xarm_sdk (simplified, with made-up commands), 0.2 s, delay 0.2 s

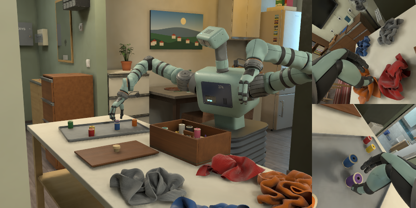R 470 -416 61, 0 0 -100, 100 8 0, 41, tips 13 12 105, 18 66 105, 4 66 105. L 520 386 262, 0 0 -100, -96 -28 0, 21, tips 12 -23 104, 18 -56 105, 3 -56 105. Base. Camera 1515 947 442, -69 -70 -17, -71 70 0
right.set_servo_cartesian([470.5, -415.7, 60.9, 179.9, -0.2, 94.7])
right.set_gripper_position(434)
right.move_thumb(12.8, 12.4, 104.5)
right.move_index(17.8, 66.0, 105.5)
right.move_middle(3.6, 66.4, 105.2)
left.set_servo_cartesian([520.0, 386.0, 261.8, -179.9, -0.2, -73.9])
left.set_gripper_position(218)
left.move_thumb(12.4, -22.7, 104.1)
left.move_index(17.6, -56.1, 104.9)
left.move_middle(2.9, -56.0, 105.1)
base.move(0.0, 0.0, 0.0)

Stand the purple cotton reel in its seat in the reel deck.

right.set_servo_cartesian([470.9, -416.2, 40.2, 179.9, -0.2, 94.7])
right.set_gripper_position(323)
right.move_thumb(12.8, 17.4, 104.5)
right.move_index(17.8, 61.0, 105.5)
right.move_middle(3.6, 61.4, 105.1)
left.set_servo_cartesian([520.2, 385.7, 261.8, -179.9, -0.2, -73.9])
left.set_gripper_position(222)
left.move_thumb(12.8, -23.1, 104.0)
